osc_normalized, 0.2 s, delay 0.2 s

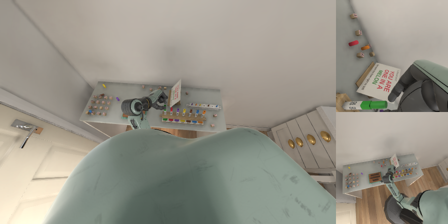R 408 -217 173, -31 -50 -81, 78 -62 9, 9, tips 20 37 149, 21 76 150, 8 54 76, -14 52 68. Base. Head -33 62. Camera 84 -35 775, 39 -25 -88, -54 -84 0

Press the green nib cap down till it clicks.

[-0.027, 0.033, -0.015, 0.000, 0.000, 0.000, 0.81, 0.000, -0.007, 0.000, 0.000, 0.000, 0.000, 0.000, -0.016, 0.017, 0.000, -0.004, 0.021, 0.000, 0.000, 0.000, 0.000, 0.000]
